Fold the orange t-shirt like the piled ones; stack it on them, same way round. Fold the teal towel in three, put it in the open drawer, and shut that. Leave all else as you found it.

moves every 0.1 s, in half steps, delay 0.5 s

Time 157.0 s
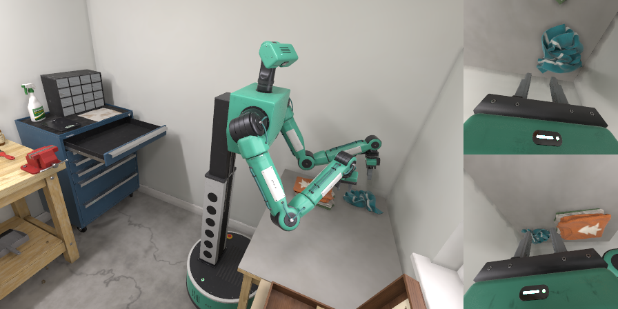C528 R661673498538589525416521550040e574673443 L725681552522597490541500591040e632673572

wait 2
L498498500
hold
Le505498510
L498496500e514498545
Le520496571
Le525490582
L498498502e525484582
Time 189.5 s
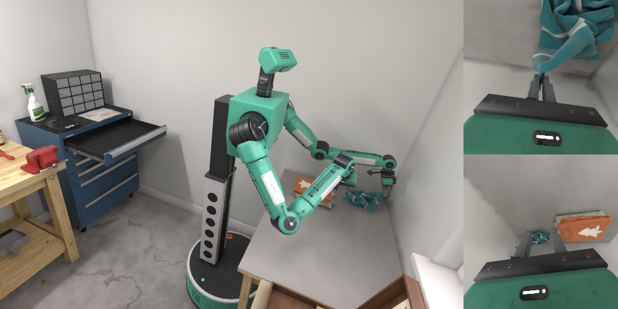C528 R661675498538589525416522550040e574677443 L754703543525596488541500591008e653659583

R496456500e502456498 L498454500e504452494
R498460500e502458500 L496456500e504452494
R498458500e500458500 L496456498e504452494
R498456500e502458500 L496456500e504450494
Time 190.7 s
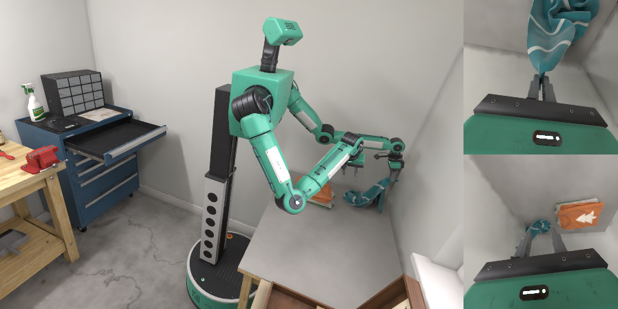C528 R661649498538589525416522550040e574650443 L754677543525596488541501591008e653632583

hold
hold
R496498500
hold
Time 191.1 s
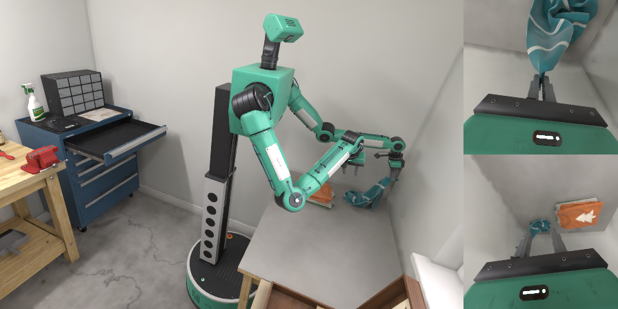C528 R661647498538589525416521550040e573649443 L754676543525596488541501591008e653630583

hold
hold
hold
hold
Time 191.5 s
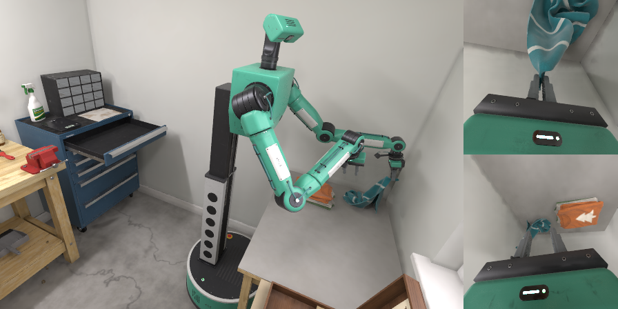C528 R661647498538589525416522550040e573649443 L754676543525596488541500591008e653630583

hold
hold
hold
hold
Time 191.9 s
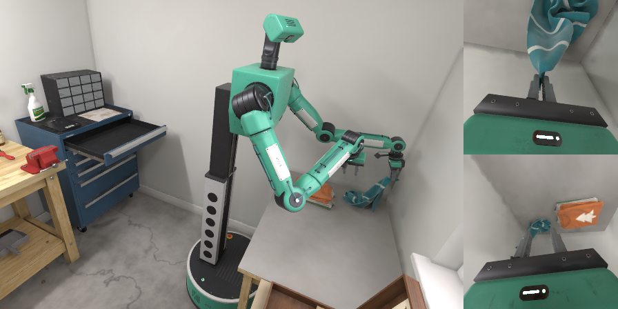C528 R661647498538589525416522550040e573649443 L754676543525596488541501591008e653630583

R496498498500500500540 L496494500
R495498490500502498540 L496482500500500498500
R491498483500502496540 L496468500498500494500
R489500479502504496539 L494460498496500494500
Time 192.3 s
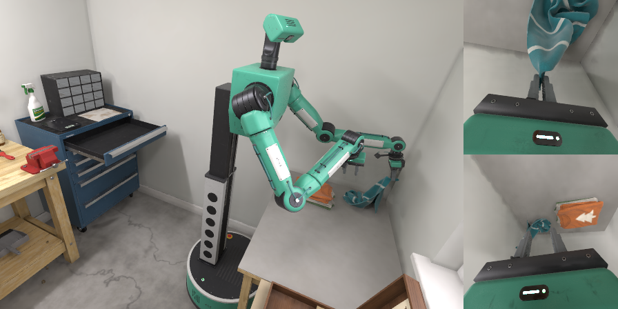C528 R661647498538589525416522550040e573649443 L754676543525596488541500591008e653630583

R487500477 L494458498496500494500
R487500477500504496500 L494456496496500494500
R487500475500504496500 L494456496496500494500
R487502475500504496500 L494454496496500492500
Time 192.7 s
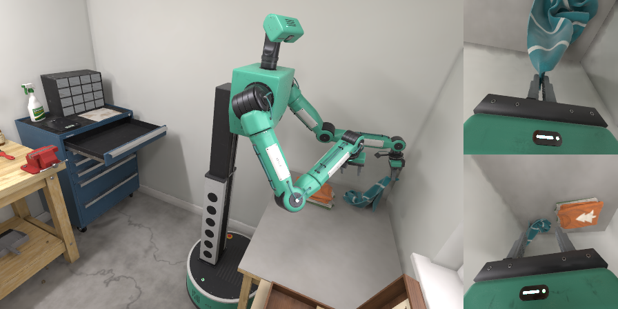C528 R661647497538589525417522551071e573649442 L754674543525596488541500591008e653630583

R485502473502504496500 L494450496496500492500
R483502473502504494500 L494448496496500492500
R484502471500506494500 L494444494496500492500
R482500469500506494500 L492440494497500490500
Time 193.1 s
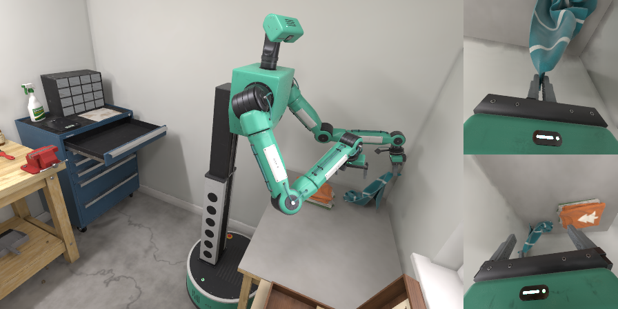C528 R659648493541588525419524553110e569650439 L753666543530595486541501591008e652632586

R482502469502506496500 L492436492497500490500
R480504469502506494500 L492436492497500490500
R478504465500506494500 L492432492495500488500
R476504465500506494500 L490430491495500488500
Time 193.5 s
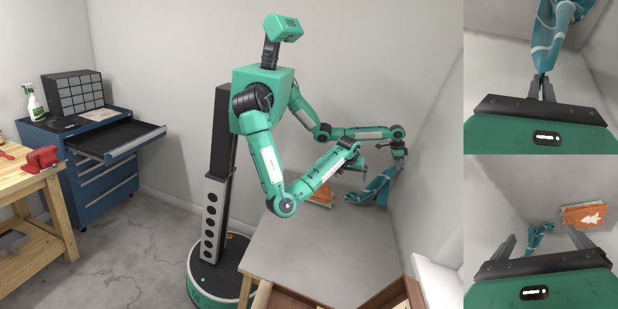C528 R657648488544586524421525555110e563651435 L753658542534593484541501591008e651632587

R476504465502506494500 L490428491495502488500
R476504467502506494500 L490428491495502488500
R476504467502508494500e455504489 L491428489495500488500
R476504465500508492500e452504491 L491426489495500488500
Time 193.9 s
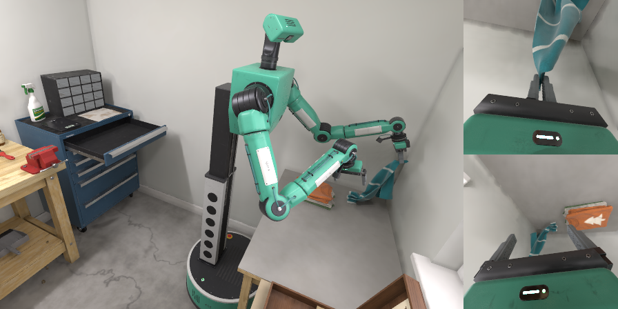C528 R653649481549584523425528560110e555652432 L752643540542589481541500591008e651632588

R474504464500506492500 L489424487493500486500
R474504466502506494500 L489426487493500486500
R474504468504506494500 L489428485495500486500
R474506470502506496500 L489430485495500488500
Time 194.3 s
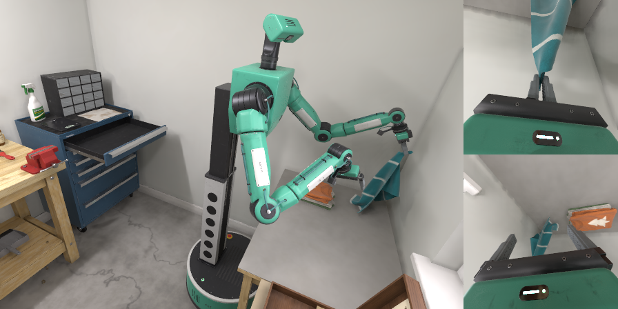C528 R648650473554581522429531563110e546653427 L750629538550584478541500591008e652631588

R474506472502504496500 L487434485495500488500
R473506474502504496500 L489434487495500486500
R473504474502504496500 L489438487495502488500
R473504478504504496500 L487440485495502488500
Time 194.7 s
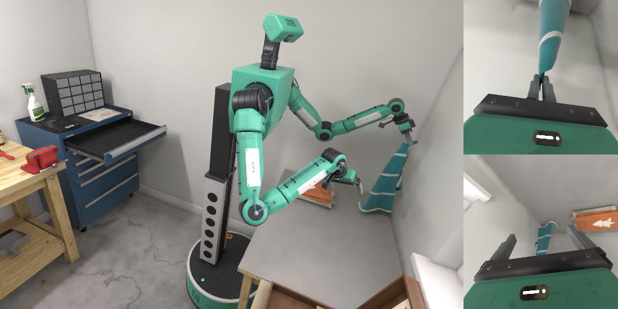C528 R643651466559578520434533567110e535653425 L748613536558577474541500591008e653629587

R473504478504502496500 L487444485495500488500
R475504481502502496500 L489448487495500490500
R477504483500504496500 L489450487495500490500
R479504485e468498502 L491454489497500490500
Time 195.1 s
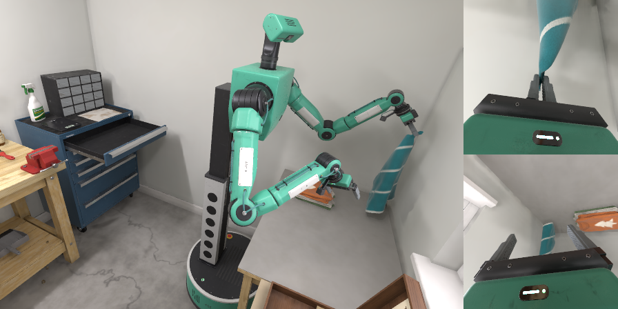C528 R638653459562576519437534570110e524652422 L746599533565570472541499591008e655627585

R479504485502502498500e470496500 L490456491496500492500
R479504487502502498500 L490458491496500492500
R481504489502502496500 L489460489496500492500
R481502489502502496500 L489462489496500492500
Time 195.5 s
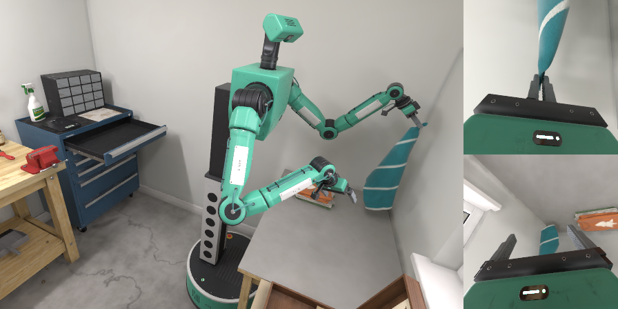C528 R633654454565574520440534572110e515650420 L744588529570564469541500591008e657624583

R483502489502502498500 L490464491496502494500
R488502495 L494478496498502496500
hold
R498498502
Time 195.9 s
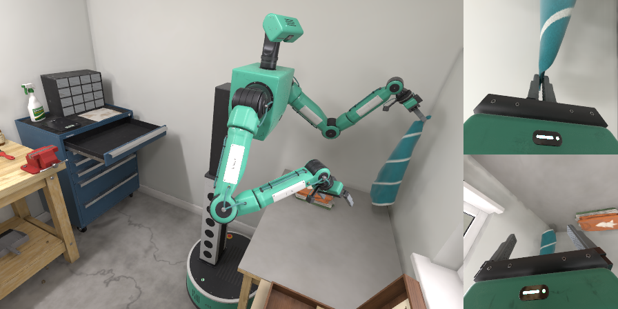C528 R628655451566572519441534574110e507649419 L742579527574558467541500591008e658622581

hold
hold
L496496502
hold
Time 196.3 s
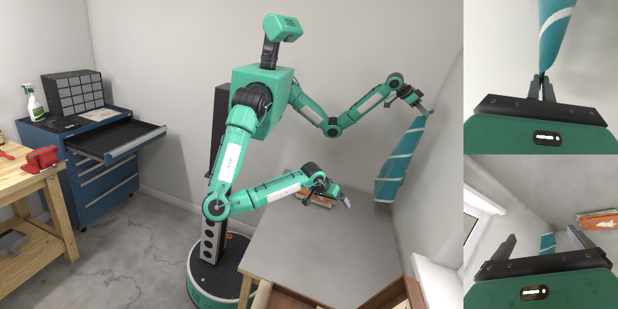C528 R625656449568571519443534575110e502647419 L741572525577554465541500591008e659620579

L496496504
hold
hold
hold
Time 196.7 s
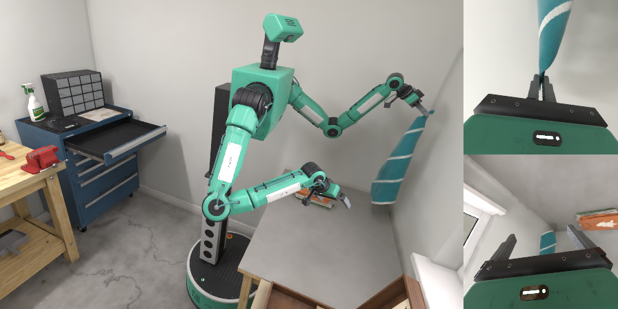C528 R625656449568571519443534575110e502647419 L741572525577554465541500591008e659620579

hold
hold
hold
hold
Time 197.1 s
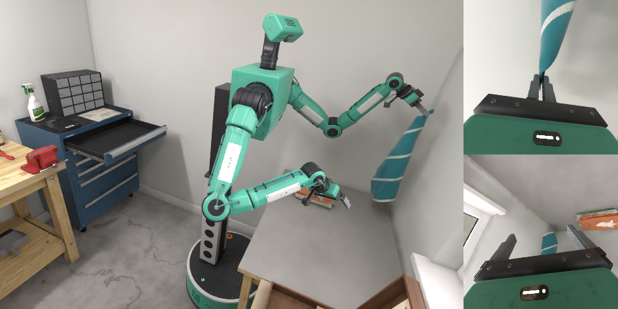C528 R625656449568571519443534575110e502647419 L741572525577554465541500591008e659620579

hold
hold
hold
hold
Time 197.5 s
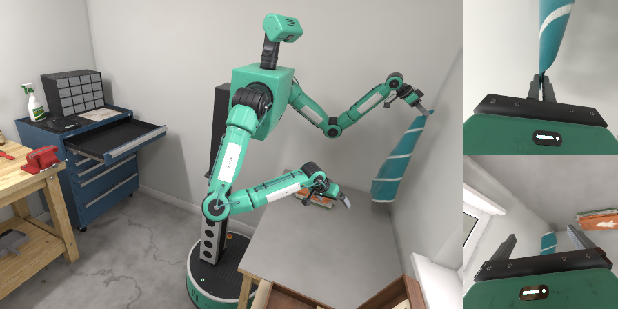C528 R625656449568571519443534575110e502647419 L741572525577554465541500591008e659620579

hold
hold
hold
B497496500
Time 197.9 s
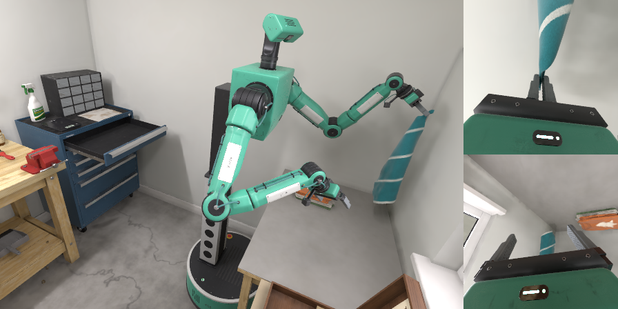C528 R625656449568571519443534575110e502647419 L741572525577554465541500591008e659620579

B491488500
B482477500
B474468500
B468460500
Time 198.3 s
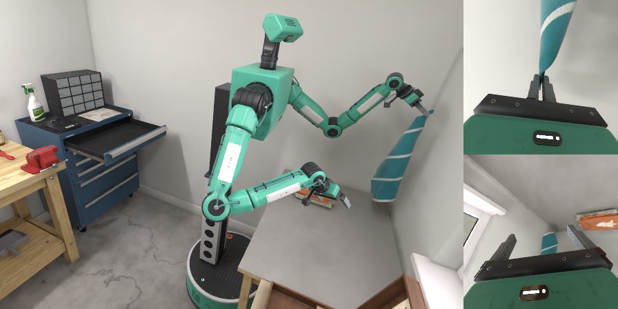C528 R625656449568571519443534575110e502647419 L741572525577554465541500591008e659620579

B464454500
R498500500 B461451500
B462452500
B464455500
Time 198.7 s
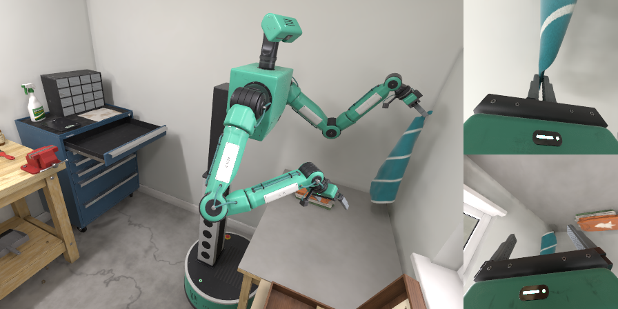C528 R621656447567572519443534575110e496647416 L737573523576554465541500591008e654620576

B469460500
B475467500
B482477499
B490488499
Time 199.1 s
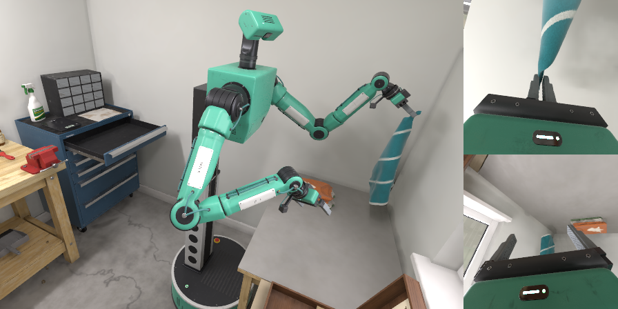C528 R598656435568571519443534575110e475647405 L713572511577554465541500591008e633620565

hold
L505502510
hold
hold
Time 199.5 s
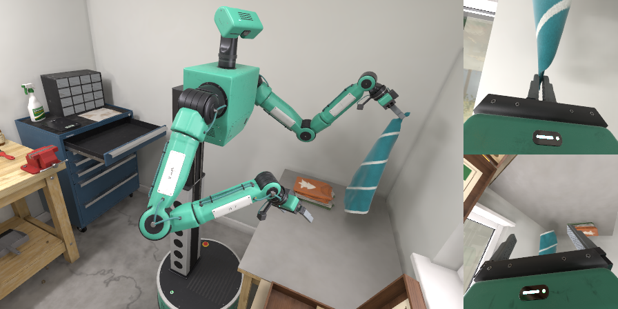C528 R578656424568571520443534575110e456647394 L694571500577554466541499591008e613620555

hold
hold
hold
hold
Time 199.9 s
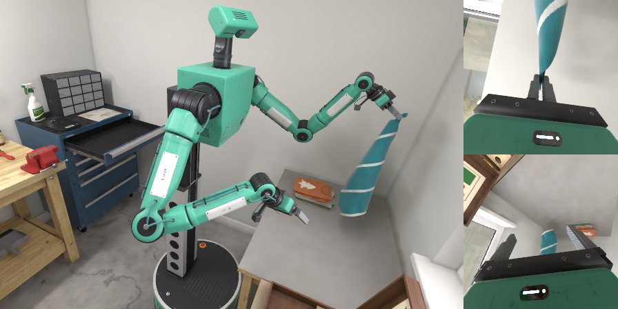C528 R576656423568571519443534575110e453647393 L691572499577554465541500591008e610620553

hold
hold
hold
R504492506494498494500
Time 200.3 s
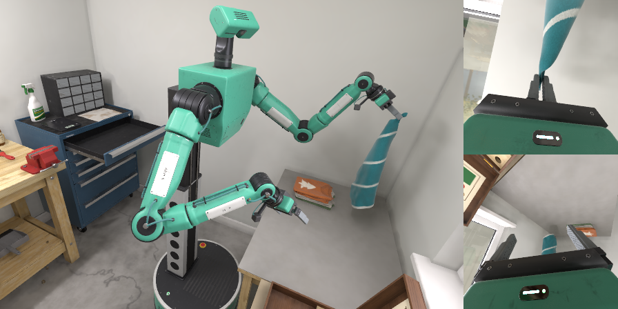C528 R575656422568571519443534575110e452647393 L690572498577554465541500591008e610620553

R513488511489496489500
R521486513487494487500
R525486515485494487500
R527484516483494483500
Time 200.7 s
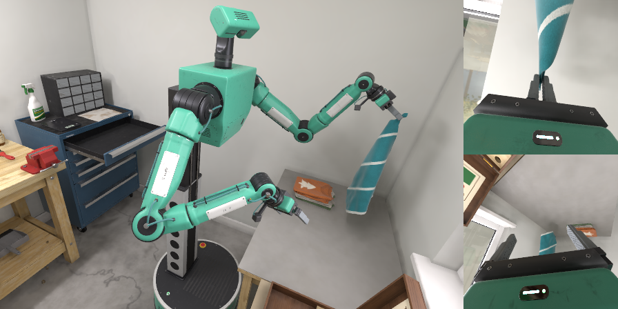C528 R576656423568571519443534575110e452647393 L691572499577554465541500591008e610620553

R527482518481492481500
R529480520479492481500
R533478522477492479500
R537476522475492477500
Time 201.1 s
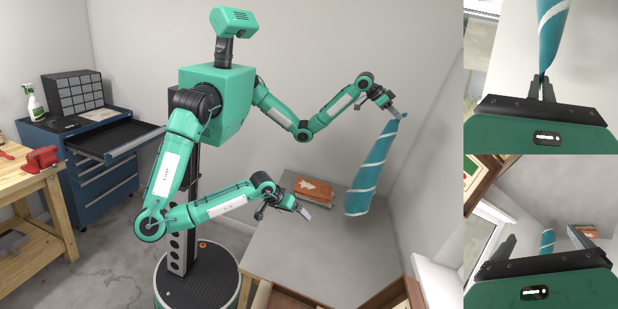C528 R578654424571568517443542571110e454648393 L691572498577554465541500591008e610620553

R537476524475490477500
R539474524475490477500
R537474524473490476500
R535476524475490477500
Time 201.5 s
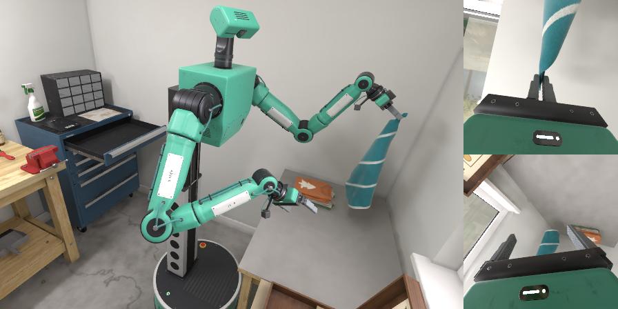C528 R585651427579561512446558561110e458651396 L691572498577554465541500591008e610620553

R533476522477490477500
R531478522479492479500
R527480520481492481500
R523482517483494483500
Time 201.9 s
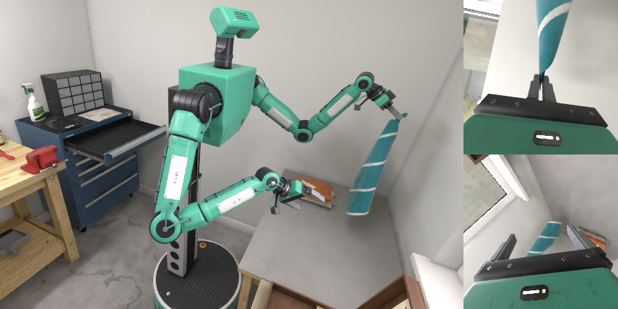C528 R593646432587548507454577545110e464653399 L691572499577554465541500591008e610620553

R521484517485494485500
R519484517485494487500
R515484513487494487500e516504509
R508492508e510504509
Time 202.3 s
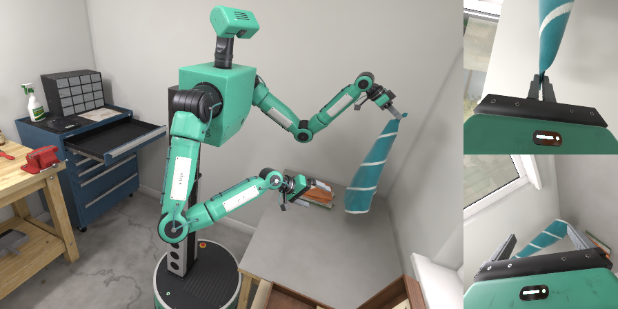C528 R601642437594535506465590527110e469655401 L691572499577554465541500591008e610620553

R502498504498500498500e506502502
Re504500498
hold
R496498500
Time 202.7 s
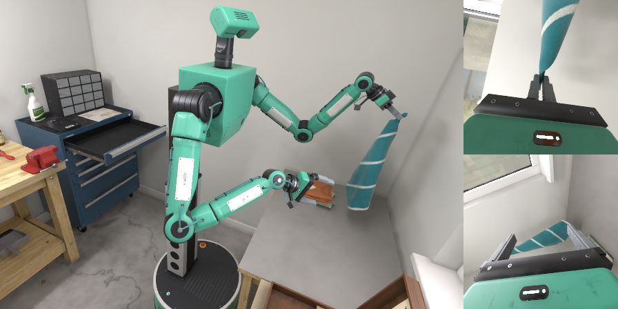C528 R607638440597525507474596514110e472656402 L691572499577554465541500591008e610620553

hold
hold
hold
hold
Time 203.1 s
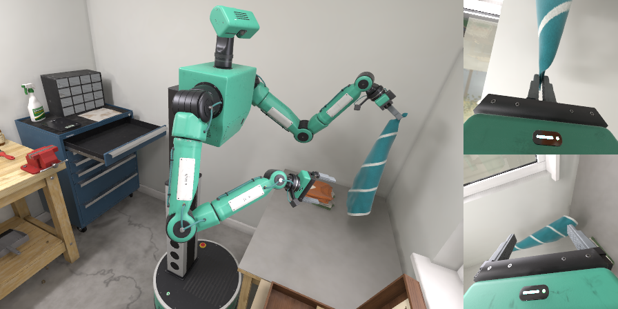C528 R608637441597522508477597510110e473657404 L691572499577554465541500591008e610620553

hold
hold
hold
L498502506500492498500
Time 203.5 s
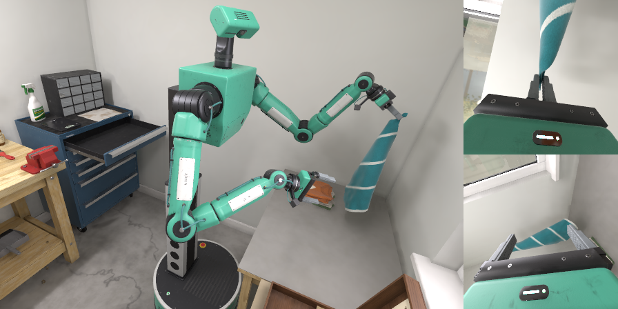C528 R608637441597522508477597510110e473657403 L691572499577554465541500591008e610620553

L497506510500486494500
L497508510502482494500
L499508512502480494500
L499508512500478492500
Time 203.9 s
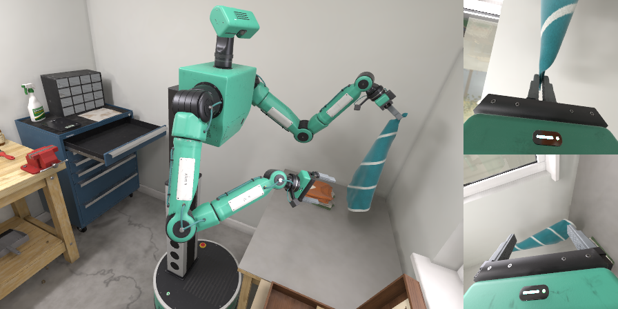C528 R608637441597522508477597510110e473657403 L691572499577554465541500591008e610620553

L499510514500476492500
L497512516502472492500
L497512518503470490500
L497512518503470490500
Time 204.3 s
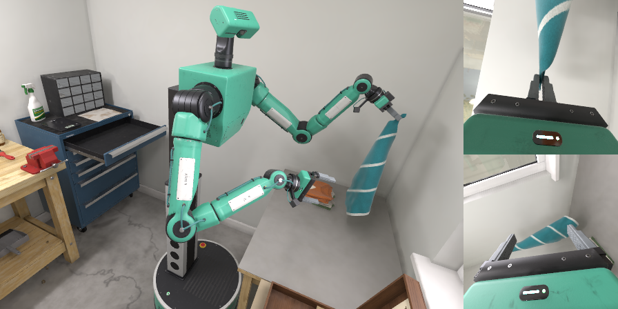C528 R608637441597522508477597510110e473657403 L691574500581552472533498594008e609621553

L499514520503468490500
L499518520503464490500
L497518520503464488500
L495516520503464488500
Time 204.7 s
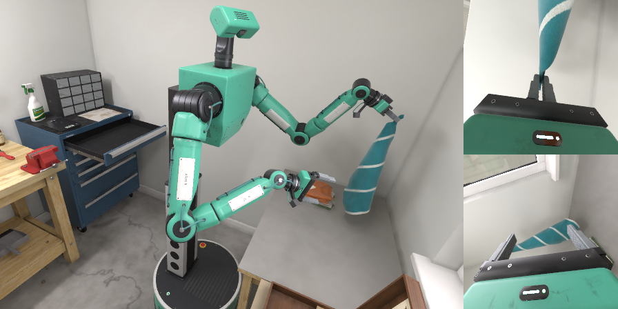C528 R608637441597522508477597510110e473657403 L692576502586548485519497598008e607624552

L495514522503464488500
L493514522503466488500
L493514520503466488500
L493514518501468490500
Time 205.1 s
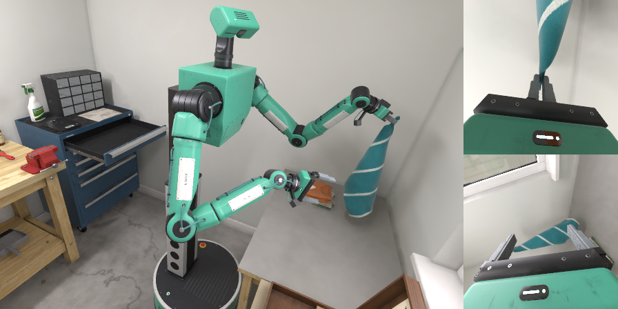C528 R608637441597522508477597510110e473657403 L692580507590542510492494600007e605627551

L495512518501470490500
L495512518502472492500
L493512516502474492500
L493510514500476494500e505492490
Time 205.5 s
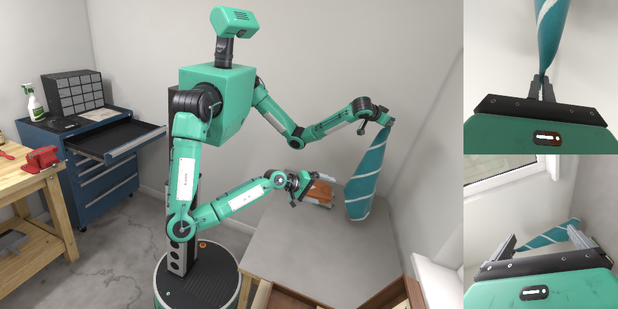C528 R608637441597522508477597510110e473657403 L691584511588533534466495594007e603629548

L493508512500480494500
L493506512502480494500
L493506510502482494500e493498478
L496502506
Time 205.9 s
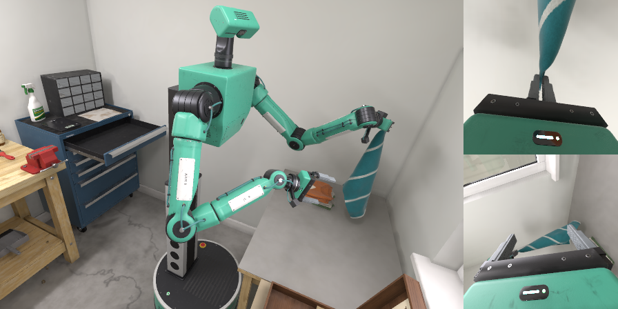C528 R608637441597522508477597510110e473657403 L691587514581527553446497584007e602629545

hold
hold
hold
hold
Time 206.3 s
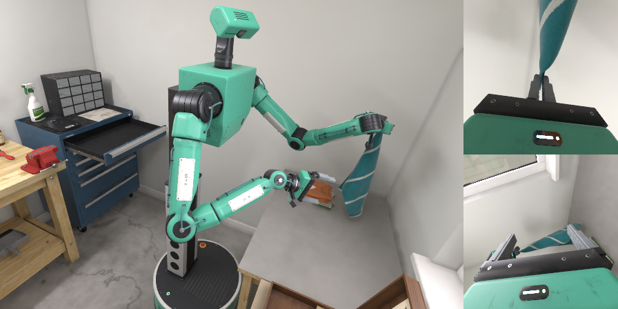C528 R608637441597522508477597510110e473657403 L690589517572523565433499574007e603627543

hold
L500500502
hold
hold
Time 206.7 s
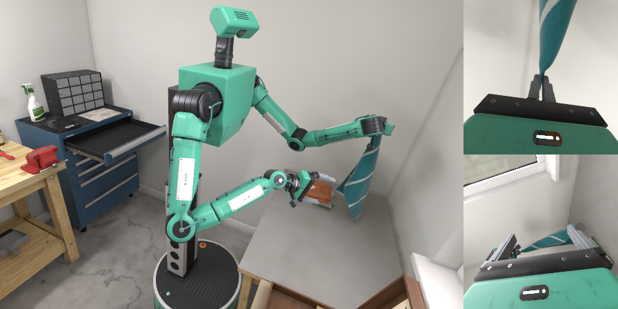C528 R608637441597522508477597511110e473656403 L690590517570522568430500571007e602628542

hold
hold
hold
hold
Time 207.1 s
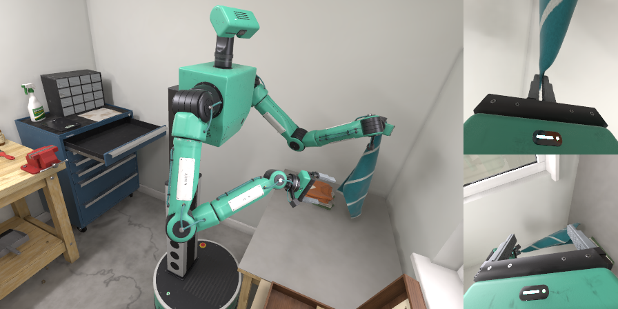C528 R608637441597522508477597510110e473656403 L690590517570522568430500571007e602628542

hold
hold
hold
hold
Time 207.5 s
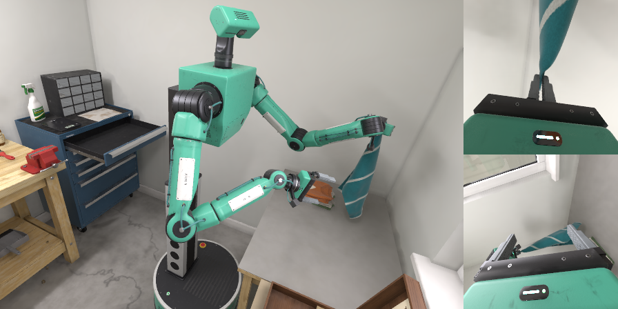C528 R608637441597522508477597510110e473656403 L690590517570522568430500571007e602628542

hold
hold
hold
hold
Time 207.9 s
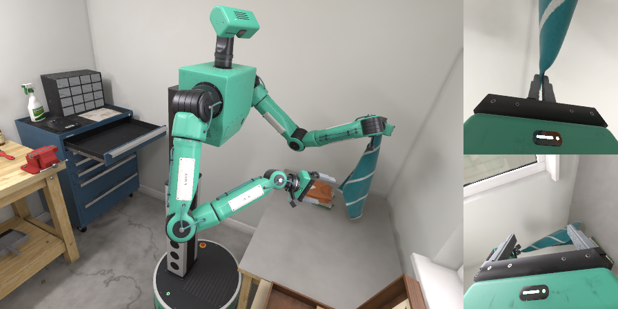C528 R608637441597522508477597510110e473656403 L690590517570522568430500571007e602628542

hold
hold
R498498500502498504460 L500500496498506500500
R496498498502498508460 L503500490498514500500
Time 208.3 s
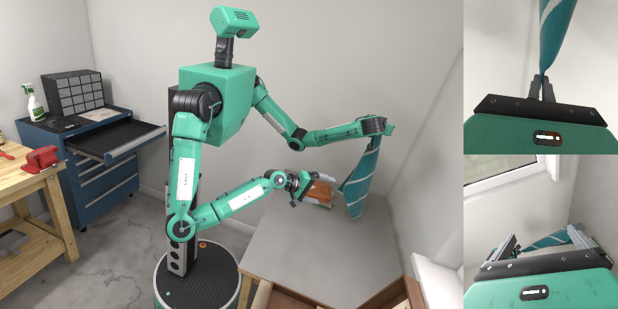C528 R608637441597522508477597510110e473656403 L690590517570522568430500571007e602628542

R496498498504498508462 L505500486500518502500
R496498498503496510500 L505500486500518500500
R496498498503496510500 L505502486500518500500
R494498498503496510500 L503502484500520500500
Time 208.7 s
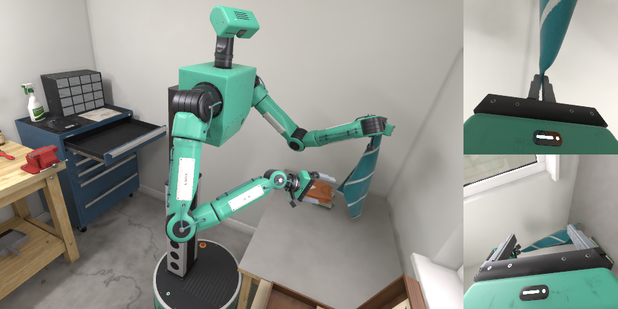C528 R608637441597522508477597510110e473656403 L690590517570522568430500571007e602628542

R494498498503496512500 L505500484500522502500
R496498498503498512500 L505498482500522500500
R496498498505498512500 L505500482500522500500
R494498498505496514500 L505502480498524502500
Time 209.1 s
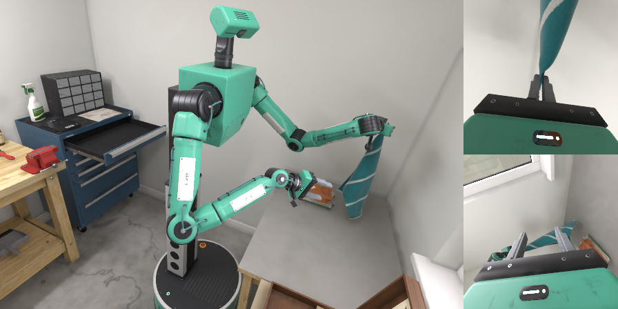C528 R607637440595528510471595512060e475654399 L691591514577522560439500579006e601630543

R496498496505496514500 L505502480498526502500
R496500496505496514500 L505502478500528500490
R496500496505496514500 L505504476500528500500
R494500498505494516500 L505502476498528502500
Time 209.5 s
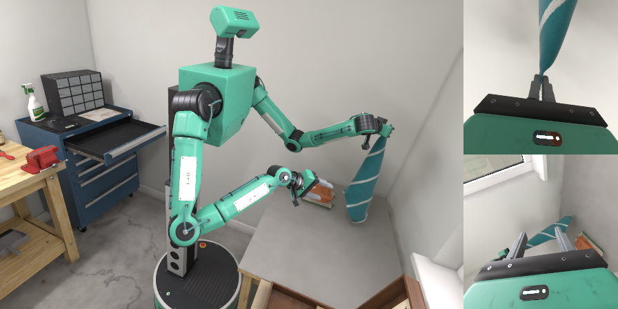C528 R607637439593536513463592514060e478651394 L693591510585523547452499587006e600632546

R494498498507494516500 L505502474498530502500e503502526
R494500496507496516500 L506502472500532500500
R496500496505496518500 L506504470500534500500
R496500496505494518500 L504504470498536502500
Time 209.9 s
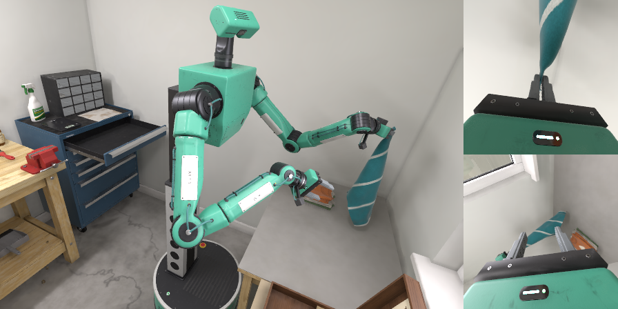C528 R606637438588544517453587517060e481647389 L694592505592524530469499595005e598634549

R494500496507494518500 L504504470498536502500
R494500496507494520500 L504504468500536502500
R494500494507494520500 L504504466500536502500
R494502496507494520500 L504504466498538502500
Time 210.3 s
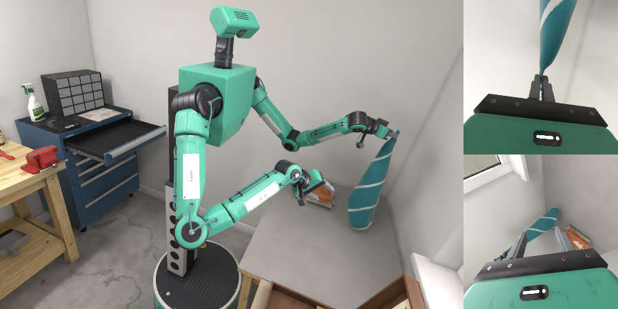C528 R606638437581554522442580519060e484642384 L696593499596525510490499599005e598635554

R494502496505498520500e528492498 L502506466498538500500
R496500494503502520500 L502504468500538500500
R496502494501506520500 L500504468500538500500
R496502492499506522500 L500504468498538500500
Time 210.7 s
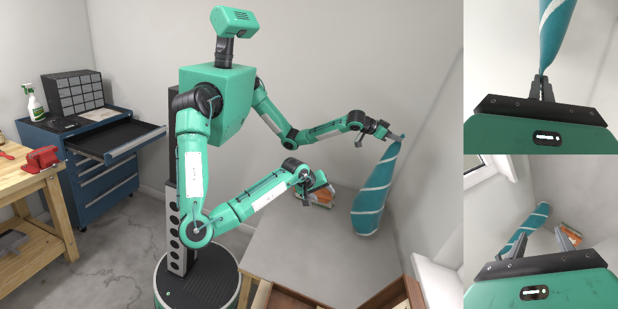C528 R605638436572563528431570520060e489638380 L697595492595526485516500599005e599635560

R496504494499506522500 L500506468500538500500
R498504492499508520500 L500504468500538500500e526462534
R498506492499508520500 L498506468500536500500e526460530
R496504494499506520500 L498506470500536500500
